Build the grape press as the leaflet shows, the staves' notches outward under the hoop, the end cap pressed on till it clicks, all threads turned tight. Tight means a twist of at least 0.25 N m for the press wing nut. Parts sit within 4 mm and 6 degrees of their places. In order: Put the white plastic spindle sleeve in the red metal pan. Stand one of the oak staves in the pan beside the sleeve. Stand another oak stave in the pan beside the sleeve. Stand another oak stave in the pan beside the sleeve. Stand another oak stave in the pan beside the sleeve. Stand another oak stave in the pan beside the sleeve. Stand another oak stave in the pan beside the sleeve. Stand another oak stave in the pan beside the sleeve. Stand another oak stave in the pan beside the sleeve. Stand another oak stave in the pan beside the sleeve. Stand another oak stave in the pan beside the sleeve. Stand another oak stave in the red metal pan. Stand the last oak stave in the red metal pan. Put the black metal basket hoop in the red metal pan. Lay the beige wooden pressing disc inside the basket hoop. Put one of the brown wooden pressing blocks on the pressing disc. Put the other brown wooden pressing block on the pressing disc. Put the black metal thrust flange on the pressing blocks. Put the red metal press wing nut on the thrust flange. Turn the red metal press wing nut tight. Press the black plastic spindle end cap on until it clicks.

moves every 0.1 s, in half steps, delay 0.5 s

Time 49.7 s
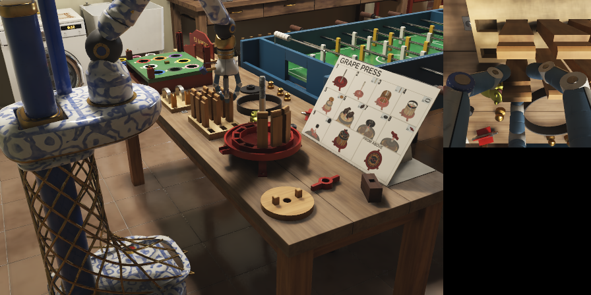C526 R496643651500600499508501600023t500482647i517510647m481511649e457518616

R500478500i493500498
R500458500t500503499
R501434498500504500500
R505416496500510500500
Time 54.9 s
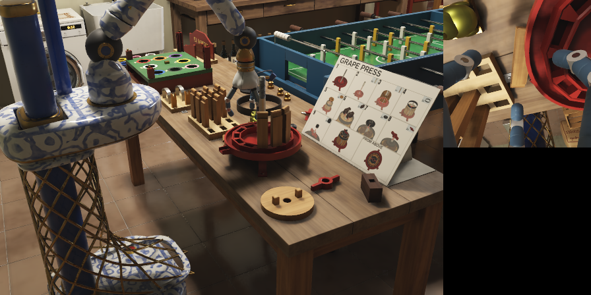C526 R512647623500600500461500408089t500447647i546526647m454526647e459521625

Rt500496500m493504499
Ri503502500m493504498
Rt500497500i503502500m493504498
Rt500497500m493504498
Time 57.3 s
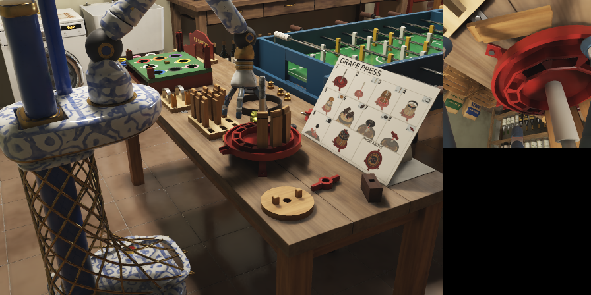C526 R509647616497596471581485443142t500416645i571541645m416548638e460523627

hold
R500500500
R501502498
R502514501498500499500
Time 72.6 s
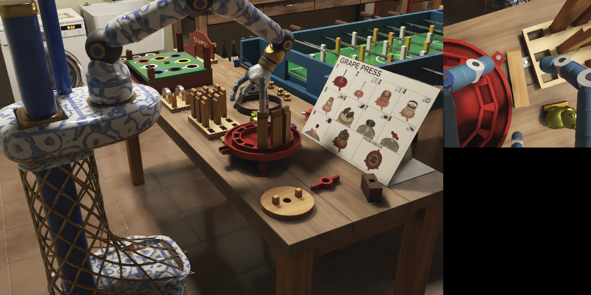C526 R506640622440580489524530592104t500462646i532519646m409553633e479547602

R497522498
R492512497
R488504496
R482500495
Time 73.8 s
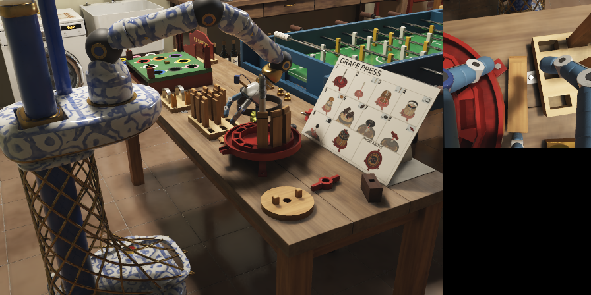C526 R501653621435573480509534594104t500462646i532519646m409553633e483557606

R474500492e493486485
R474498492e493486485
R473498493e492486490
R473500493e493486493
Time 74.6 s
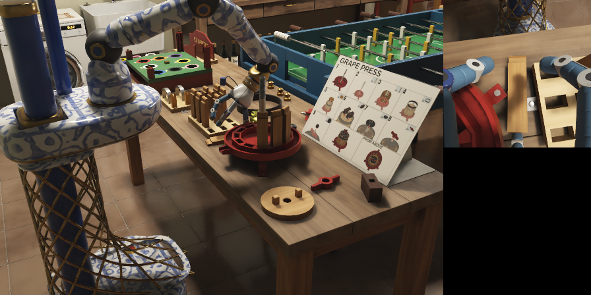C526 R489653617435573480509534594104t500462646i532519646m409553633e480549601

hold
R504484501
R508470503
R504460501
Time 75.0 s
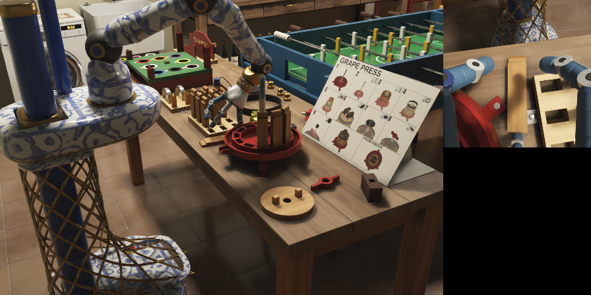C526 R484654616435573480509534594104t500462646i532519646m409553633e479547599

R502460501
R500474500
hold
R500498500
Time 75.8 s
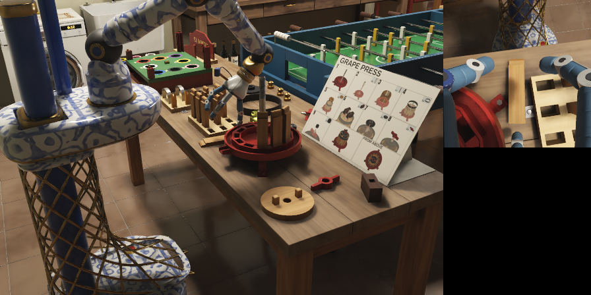C526 R485645616435573480509534594104t500462646i532519646m409553633e476541599

R497498498498500499500 B461500500
B451500500
B449500500
B453500500
B463500500
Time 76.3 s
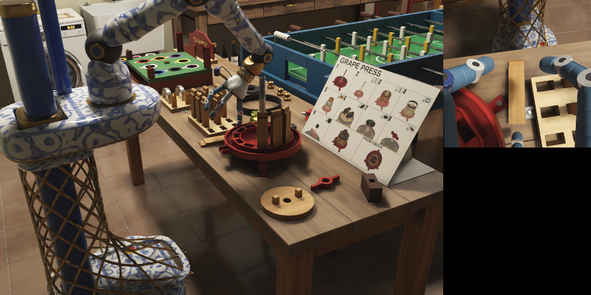C526 R485645616435573480509534594104t500462646i532519646m409553633e475541599

B478500500
hold
hold
hold
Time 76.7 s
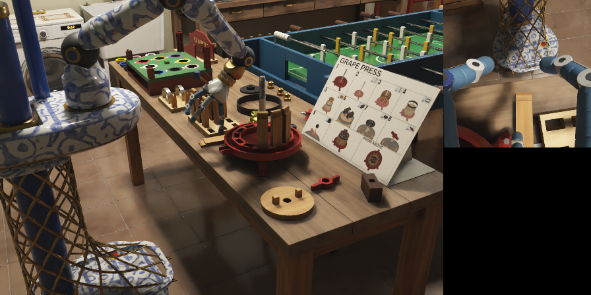C526 R467645606435573480509535593104t500462646i532519646m409553633e458541590

hold
hold
hold
R507502505505500486500
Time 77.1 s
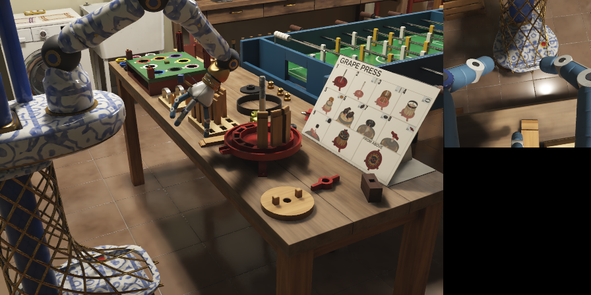C526 R457645601435573480509534593104t500462646i532519646m409553633e448541585

R513506509508500471500
R516510511512500462500
R521512512513500456500
R521512512513500453500
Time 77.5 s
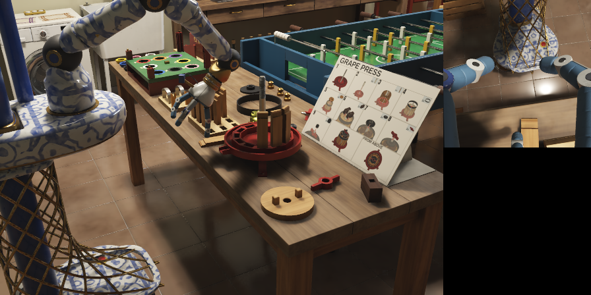C526 R458645601435573480509535593104t500462646i532519646m409553633e449541585

R521512512513500453500
R521514515513500453500
R523514513514500451500
R523514513516500453500
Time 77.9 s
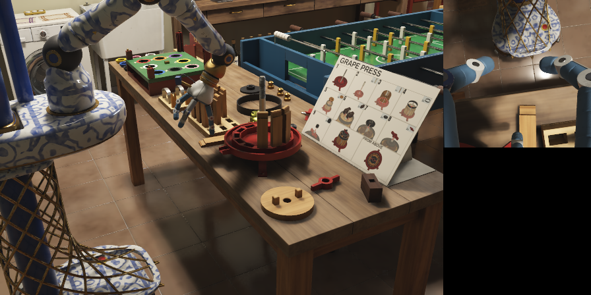C526 R461647603449585484515527595104t500462646i532519646m409553633e444535584

R523514513515500454500
R521516512513500456500
R517516514513500460500
R516514516513500460500e491500637
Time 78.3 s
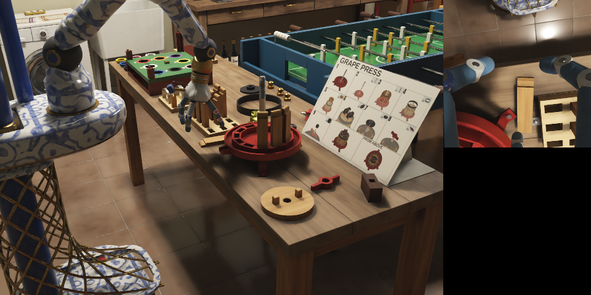C526 R466650607481598493521511597104t500462646i532519646m409553633e436524583

R520512516513500456500e497522646
R528510512512500455500e509540621
R524510507508500460500
R518508502505500472500
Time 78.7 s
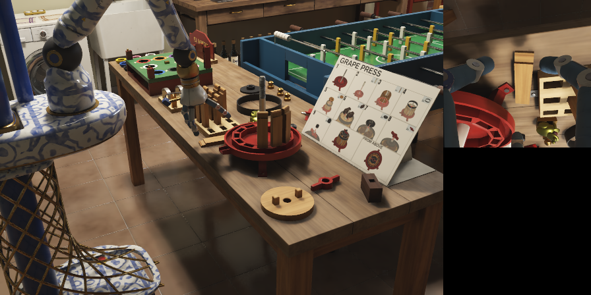C526 R472654610515599504521492597104t500462646i532519646m409553633e430518590

R508504498500500486500
hold
R500500500
hold
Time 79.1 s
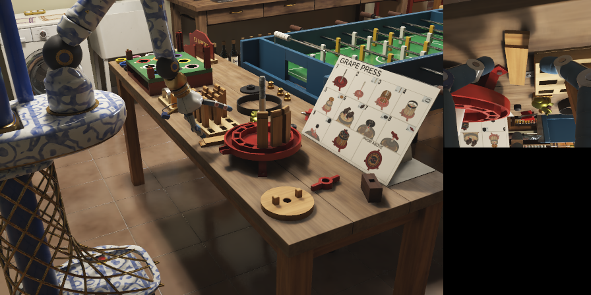C526 R476656614543589515516476596104t500462646i532519646m409553633e430522616

R502506501
R499518502
R498524503
R499524502501500498500
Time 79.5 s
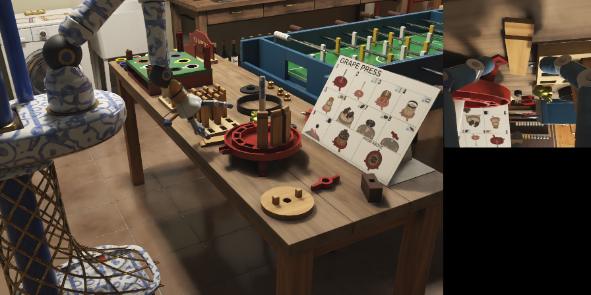C526 R479657614554582517512472595104t500462646i532519646m409553633e432527623

R500522500
R500520500
R500518500
R500518500
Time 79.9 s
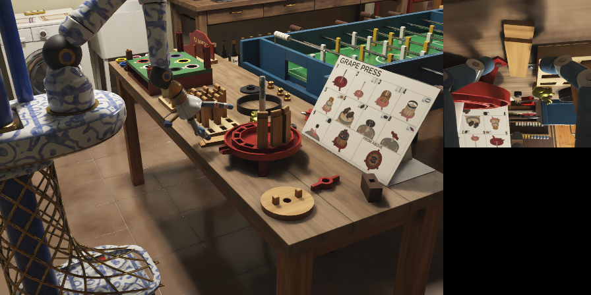C526 R479659615554582517513472595104t500462646i532519646m409553633e434529624

R500512500
hold
Rt500501500
R500502500t500503499
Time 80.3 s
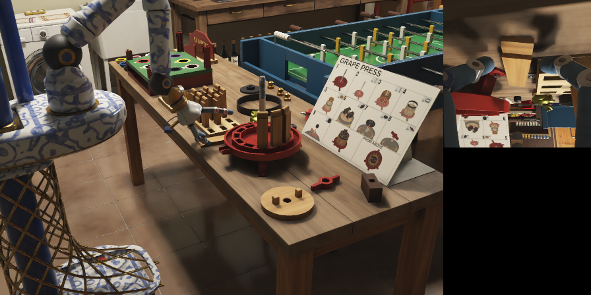C526 R479664615555582518512471595104t500462646i532519646m409553633e437534626

Rt500506498
Rt500508500i495497502
Rt500504505i498499501
Rt500504504i495496502
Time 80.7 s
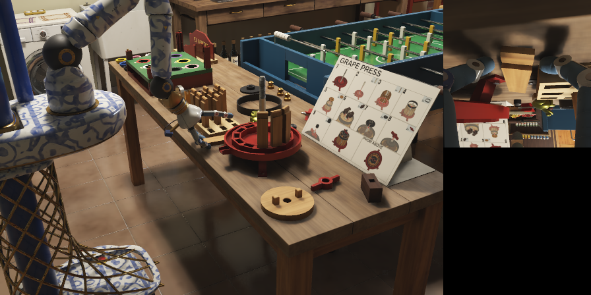C526 R479666615555582517512471595104t500463646i532519646m409553633e438537627

Rt500507503i495496502
Rt500510501
Rt500511500i495497502
Rt500514497i495496501
Rt500518494i495495501
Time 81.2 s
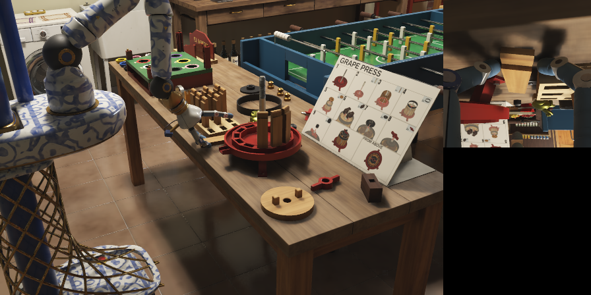C526 R479667615555582518512471595097t500470648i529518647m409553633e439537627

Rt500521491i494492500
Rt500521490i494490499
Rt500519489
Rt500517490
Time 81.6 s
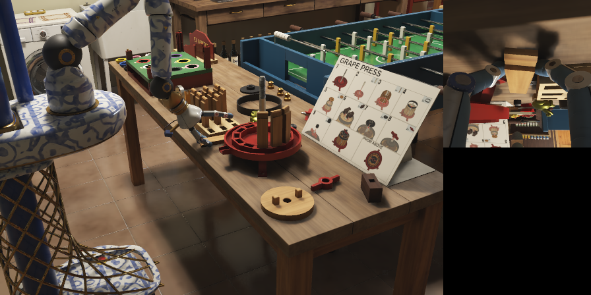C526 R479667615555582518512471595088t500478650i524516650m409553633e439537627

Rt500514491
R501498503t500510493
R502492501
R500486500
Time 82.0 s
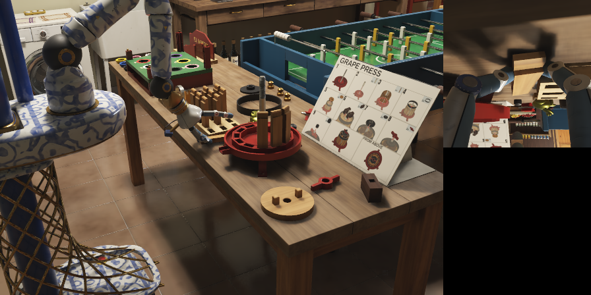C526 R479666615555582518513471595084t500490646i526523653m409553633e439537626

R498480499t500492505
R497474501
R500472500t500492505
R501472498t500497502i491491498
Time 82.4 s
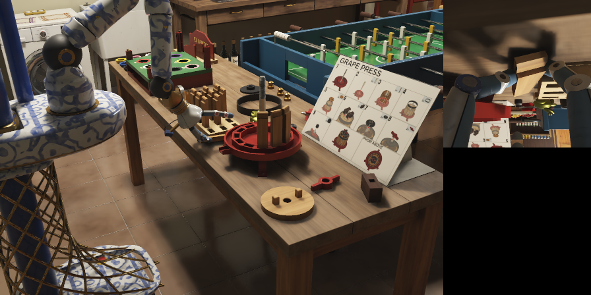C526 R479666614555582518513471595083t500492644i528523653m409553633e439536626

R501474498t500506499i493493499
R498482499t500514495i494493499
R500490500
hold
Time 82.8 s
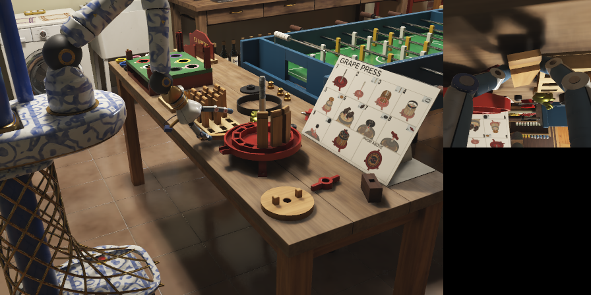C526 R479661614555582518512471595087t500483649i528516653m409553633e436532625

Rt500506495
Rt500505495
R502496504499500504500t500504495
R506486509495502511500t500506495
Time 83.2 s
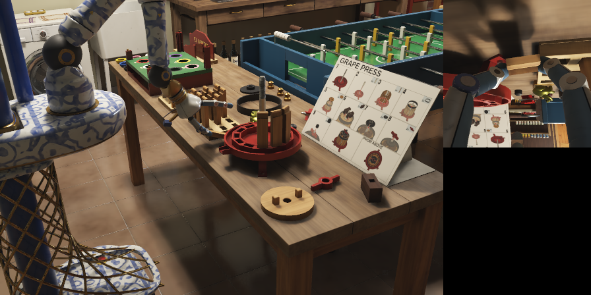C526 R479657614555582517512471595087t500484650i528516654m409553633e433527623

R509476511491504513500t500507496i491491498
R511474515490506515500t500508499i492492499
R513476516490506518500
R516478516490506518500
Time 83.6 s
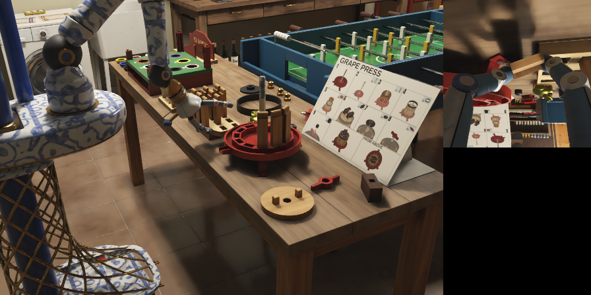C526 R479657614554582517513472595086t500487646i531517654m409553633e432527622

R517480514492504519500
R518482512494504520500
R522484508496504519500
R523486506499504519500
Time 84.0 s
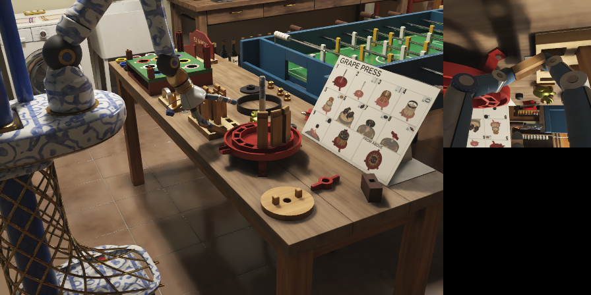C526 R481652617546588510518479596085t500490645i533517655m409553633e427521621

R524488504502504518500
R524488504504504519500
R523490501505504521500
R523492501505502521500
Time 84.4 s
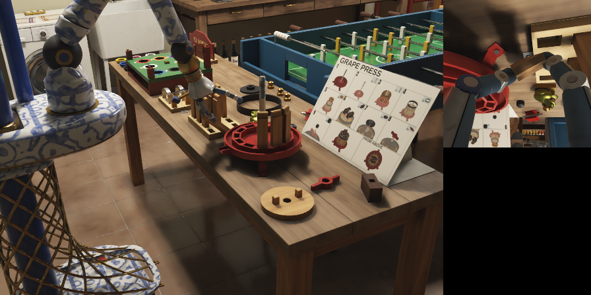C526 R485648619534594503524488596085t500491646i534517655m409553633e425517612

R523494501504502519500
R522496500504502519500
R520498499504502519500
R520498499502502518500
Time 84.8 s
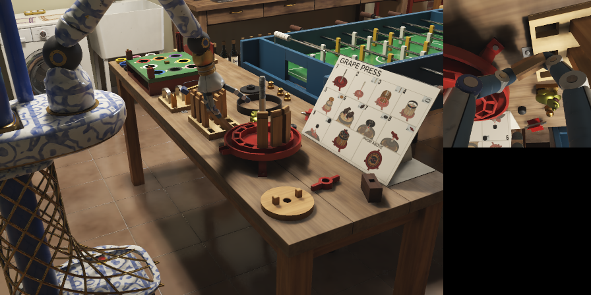C526 R490645620518598503530492595085t500491646i534517655m409553633e432520596

R522498500502502518500
R522500500501502520500
R520500499501500520500
R520500502499500519500
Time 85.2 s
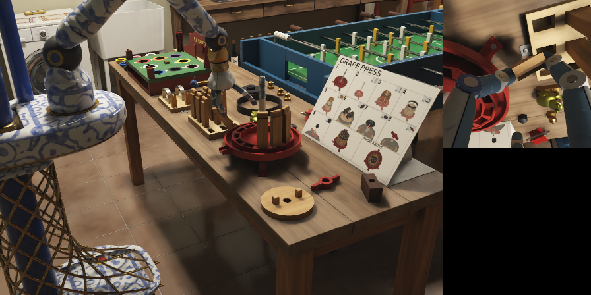C526 R494644620504600505532494595085t500491646i534517655m409553633e437525591

R520502502499502519500
R522504503499500519500
R522502503498500518500
R521500505495500518500
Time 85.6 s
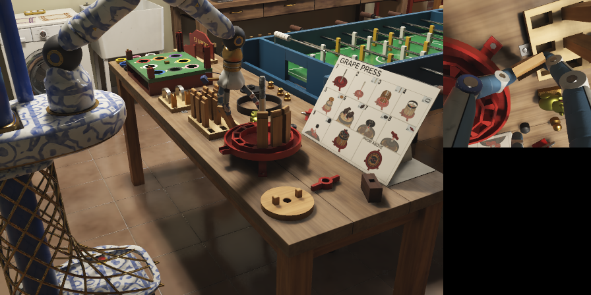C526 R498644620489599505534498594085t500491646i534517655m409553633e444533589

R515488506496500517500
R509470504498500511500
R503456499
R500450500
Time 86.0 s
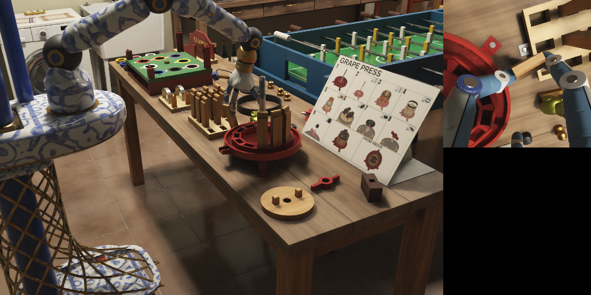C526 R502645621475597505534504594085t500491646i534517655m409553633e450543591

R500446500
R500446500
R498450499
R500454500
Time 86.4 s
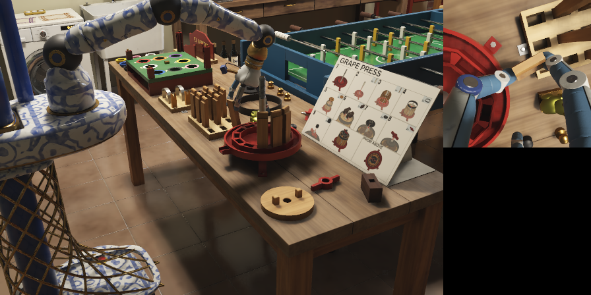C526 R505640621465594502534510594085t500491646i534517655m409553633e454553596

R500466500
R500484500
hold
hold
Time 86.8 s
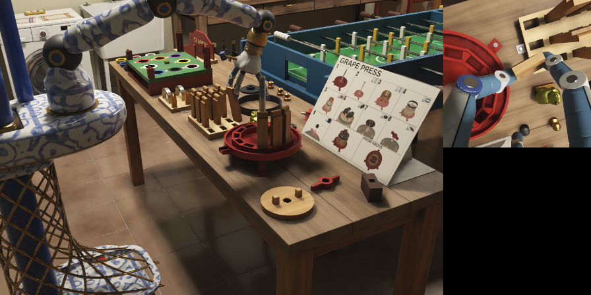C526 R505629621466594502534510594085t500491646i534517655m409553633e452547596

hold
R504500498499486502500
R511500495499470504500
R513500495498458506500
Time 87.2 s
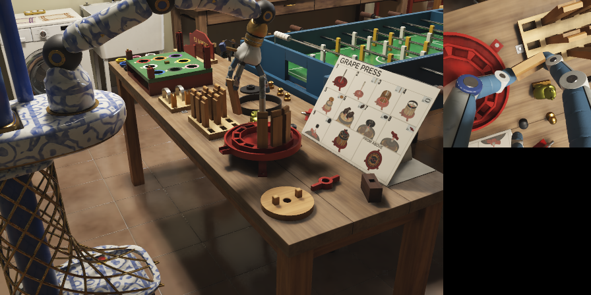C526 R505623621466594502534510594085t500491646i534517655m409553633e451545596

R515502493497450505500
R515502493497446505500
R517502493497448505500
R517502493495448504500
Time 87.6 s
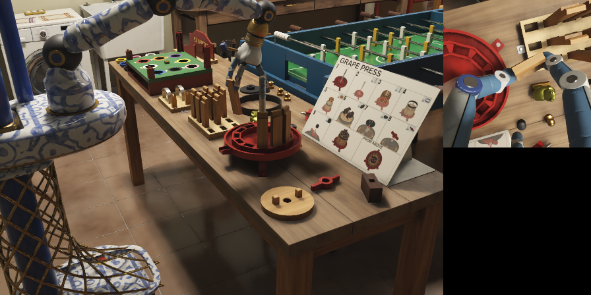C526 R506623621465594499527511596085t500491646i534517655m409553633e451546597

R516500491495448504500
R515500493493446503500
R516502491493446503500
R515502493493448503500
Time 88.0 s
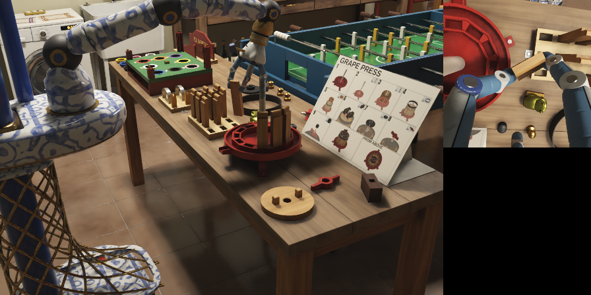C526 R509623619464592484489513599085t500491646i534517655m409553633e454555603

R516500491493448503500
R513500492493448500500
R512504494493452500500
R509508494496468499500
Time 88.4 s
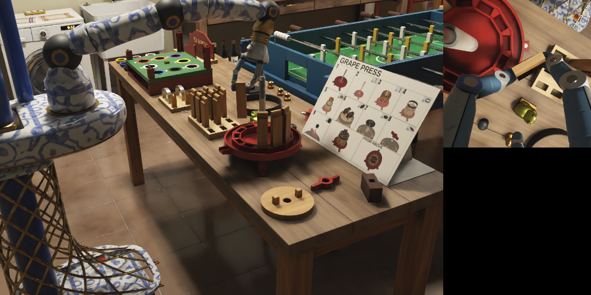C526 R513624617471590467451516586085t500491646i534517655m409553633e455559610

R505512496498482499500e500490490
R501510498500492500500
hold
hold
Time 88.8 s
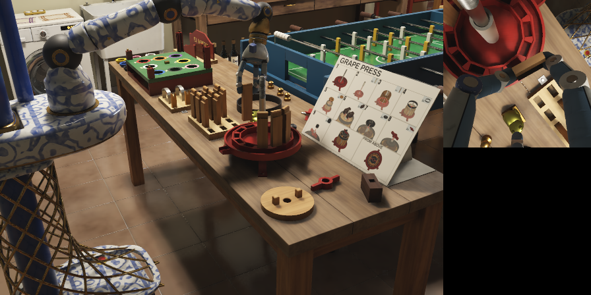C526 R516624615485587453422518559085t500491646i534517655m409553633e453554611

hold
R498506499498500499500
R496512499498500496500
R497514501
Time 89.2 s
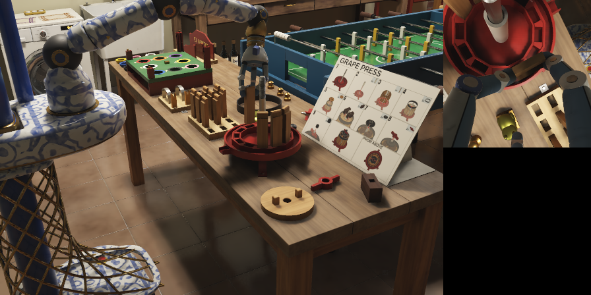C526 R518626614491586451415519549085t500491646i534517655m409553633e452552610

R500512500
R500514500
R500516500
R500518500
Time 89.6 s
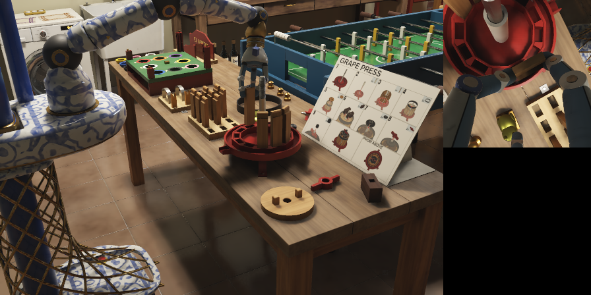C526 R517627614492586450415520548085t500491646i534517655m409553633e452552610

R500518500
R500512500
hold
hold
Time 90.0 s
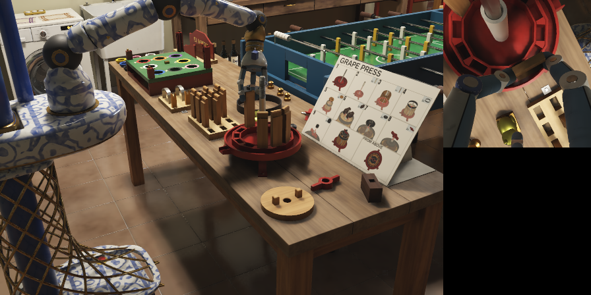C526 R517630614493586450415521548085t500491646i534517655m409553633e452552610

Rt500493499i511507500m511493509
Ri513508500m512493509
Rt500493499i514508500m512493509
Rt500491499i505504498m513493508
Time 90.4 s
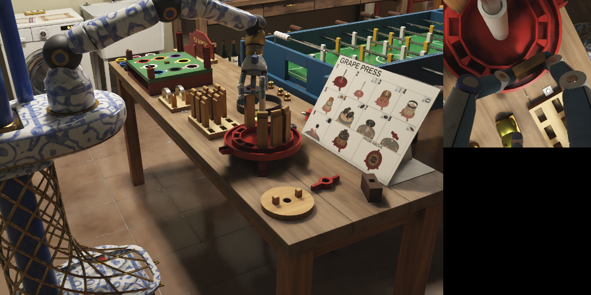C526 R517633614493586450415521548085t500491646i534517655m409553633e453553610

Rt500488501i505504498m513492507
Rt500486502i505505498m514492506
Rt500490502i505505497m514492505
Rt500494501i505504497m514492504
Ri505504497m514492503
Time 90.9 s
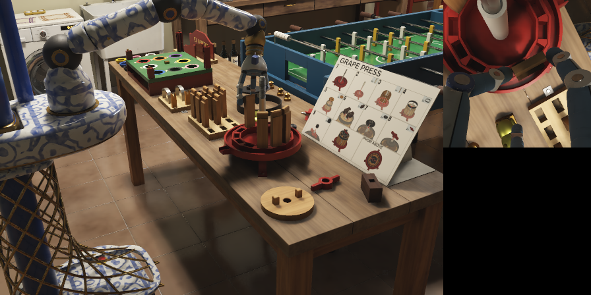C526 R517634614493586450415521548090t500485645i545523655m419547641e453554610

Ri503502497m514492502
Ri501501498m514492502
Ri499499499m514492501
Ri497498499m512493500
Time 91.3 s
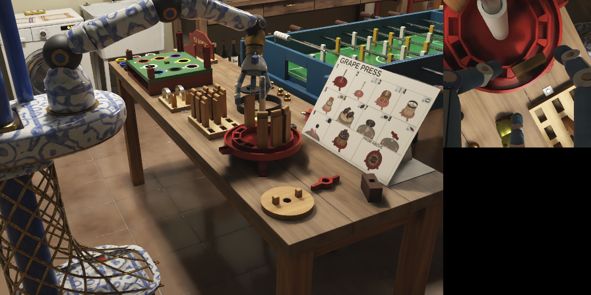C526 R517634614493586450415521548092t500470646i550528653m435538649e453554610

Ri496498499
Ri496498499m506497499
R498496499i496498499m505497498
R498476499i496498498
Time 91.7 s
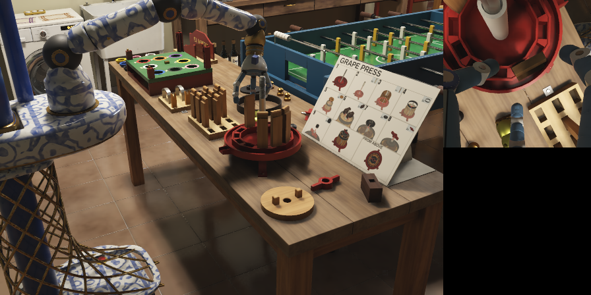C526 R517634614493586450415521548083t500468646i553530650m451528652e453554610

R500454500i496498498m504498498
R495444504500502500500m504498498
R483446510502506501500m504498498
R453460526508516498500m504498498
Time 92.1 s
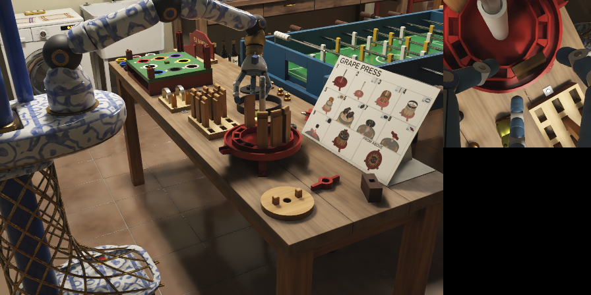C526 R517634614493586450415521548071t500468646i549528648m463521652e453554610

R424472543514528497500m504498497
R406486552517536497500m503498498
R397498558518540495500
R390502560517542493500
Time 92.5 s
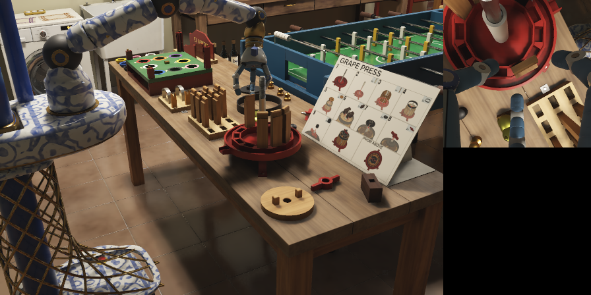C526 R517625614492586450415521549064t500468646i544526646m469518650e451549610

R389506562517542493500
R391510563518540491500e449444486
R389512562517540490500
R388512561515542489500
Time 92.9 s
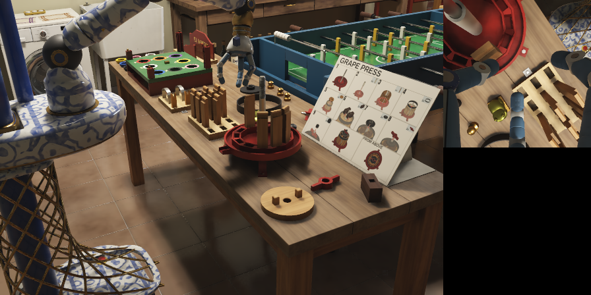C526 R502619622487591460426518565060t500468646i544525646m473516647e445536607

R389512562515542489500
R389514562514540487500
R392516562513540485500
R396520559510540485500
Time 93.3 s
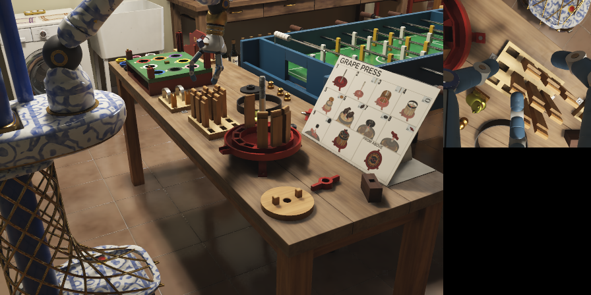C526 R479621636484596476450513586059t500468646i544526646m474515647e433522605

R402522554509536487500
R428522541507526490500
R456518525505516493500
R480512511
